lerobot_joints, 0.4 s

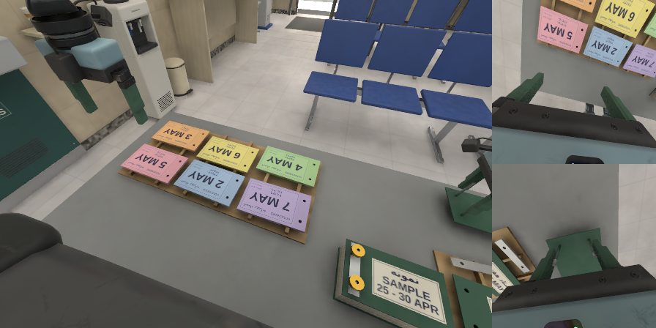R joints -47 143 41 58 123 -66 104, 627 -427 71, 1 -2 -100, 100 -10 1, 69. L joints 6 125 29 110 122 -83 33, 432 367 285, 0 0 -100, 0 -100 0, 110. Torso joints 402. Base. Head 18 48. Camera 191 24 505, 64 20 -74, 31 -95 0
{"right_j1.pos": -47.1, "right_j2.pos": 142.8, "right_j3.pos": 41.4, "right_j4.pos": 57.9, "right_j5.pos": 122.8, "right_j6.pos": -66.0, "right_j7.pos": 103.9, "right_grip.pos": 63, "left_j1.pos": 6.3, "left_j2.pos": 125.5, "left_j3.pos": 29.1, "left_j4.pos": 110.0, "left_j5.pos": 122.4, "left_j6.pos": -82.6, "left_j7.pos": 33.3, "left_grip.pos": 100, "t1.pos": 402.1, "forward.pos": 0.0, "left.pos": 0.0, "turn_left.pos": 0.0, "pan.pos": 17.8, "tilt.pos": 48.0}

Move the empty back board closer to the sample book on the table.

{"right_j1.pos": -45.6, "right_j2.pos": 143.8, "right_j3.pos": 47.6, "right_j4.pos": 70.0, "right_j5.pos": 115.0, "right_j6.pos": -66.8, "right_j7.pos": 131.6, "right_grip.pos": 53, "left_j1.pos": 5.8, "left_j2.pos": 125.5, "left_j3.pos": 28.9, "left_j4.pos": 110.2, "left_j5.pos": 122.1, "left_j6.pos": -82.1, "left_j7.pos": 33.3, "left_grip.pos": 100, "t1.pos": 404.9, "forward.pos": -0.1, "left.pos": 0.1, "turn_left.pos": 0.0, "pan.pos": 17.8, "tilt.pos": 48.0}
